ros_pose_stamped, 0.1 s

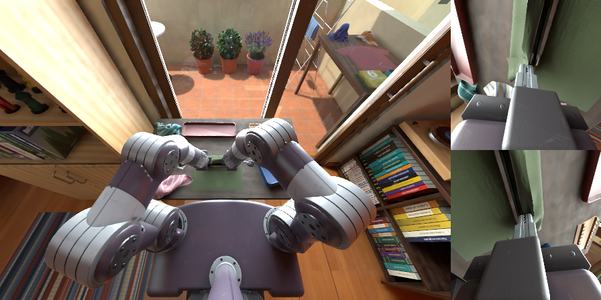R 391 -30 45, 41 0 -91, 91 0 41, 2. L 392 110 48, 42 0 -91, -91 0 -42, 2. Base. Head 0 57. Camera 11 0 761, 54 0 -84, 0 -100 0
right_pose: {position: {x: 0.3913, y: -0.0299, z: 0.0445}, orientation: {x: 0.690, y: 0.692, z: 0.148, w: 0.149}}
right_gripper: {position: 0.0017}
left_pose: {position: {x: 0.3917, y: 0.1103, z: 0.0479}, orientation: {x: -0.689, y: 0.693, z: -0.153, w: 0.151}}
left_gripper: {position: 0.0018}
base: {forward: 0.0000, left: 0.0000, turn_left: 0.000}
head: {pan: 0.000, tilt: 1.001}

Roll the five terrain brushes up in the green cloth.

right_pose: {position: {x: 0.3898, y: -0.0297, z: 0.0442}, orientation: {x: 0.690, y: 0.692, z: 0.149, w: 0.150}}
right_gripper: {position: 0.0028}
left_pose: {position: {x: 0.3901, y: 0.1105, z: 0.0470}, orientation: {x: -0.690, y: 0.691, z: -0.154, w: 0.152}}
left_gripper: {position: 0.0028}
head: {pan: -0.002, tilt: 1.001}
